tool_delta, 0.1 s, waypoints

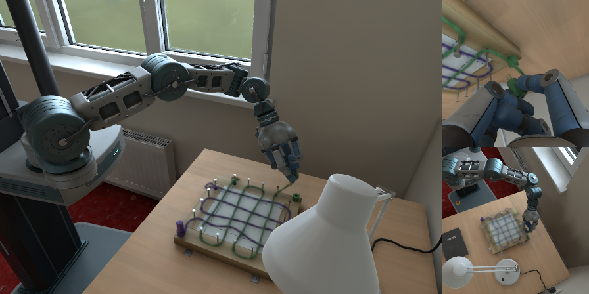R 201 558 661, 40 79 -47, 83 -53 -18, 0, tips 0 21 128, 16 0 157, 0 -19 96, -15 0 156. Base. Camera 665, 0 57 82, 100 0 0

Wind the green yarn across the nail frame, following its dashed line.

R497505517487504543500t500507492i487501493m500495501r513500493 B500500500
